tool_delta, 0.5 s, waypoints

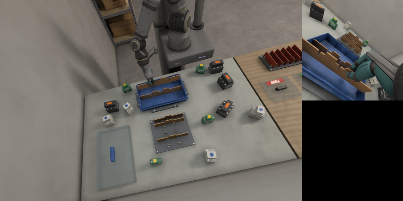R -107 681 484, 10 100 0, 10 -1 -99, 0, tips 13 32 104, 18 43 106, 4 45 104. Base. Camera 773, -15 87 46, 99 17 0

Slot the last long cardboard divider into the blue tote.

R499499514500500500500t501507498i499498499m500498499 B500499500
